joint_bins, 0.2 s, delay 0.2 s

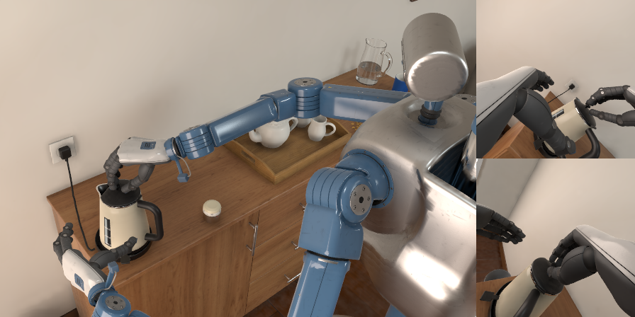R joints 77 -15 -88 81 22 -54 64, 645 527 1055, 30 32 -90, 60 67 44, 12, tips 22 49 177, 30 83 178, 6 81 177, -18 84 173, -39 87 155. L joints -29 33 45 106 108 -41 19, 554 644 1000, 64 -75 -17, -76 -65 -1, 136, tips 22 25 170, 29 -157 172, 5 -159 173, -18 -158 168, -40 -155 141. Torso joints 416. Camera -334 979 2039, 57 -53 -64, -64 -77 7

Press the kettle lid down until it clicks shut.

137 134 132 142 135 119 130 52 128 122 129 128 133 128 128 131 125 128 134 128 128 134 128 127 128 129 130 128 128 129 255 128 128 128 128 128 128 128 128 128 128 128 128 128 128 128 127
